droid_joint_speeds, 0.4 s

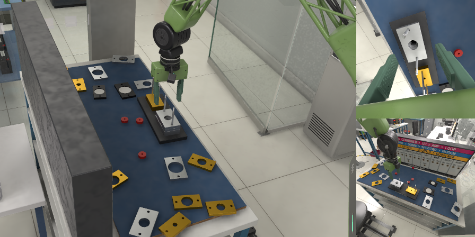R joints 16 46 109 5 29 -150, 780 -201 153, -5 6 -100, 78 62 0, 70. Torso joints 813. Base. Camera 448 895 973, 20 -76 -62, -94 -32 9

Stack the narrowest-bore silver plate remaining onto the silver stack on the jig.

[-0.30, -0.05, 0.14, 0.01, -0.16, 0.62, 0.33, 0.000, 0.000, 0.000, 0.000]
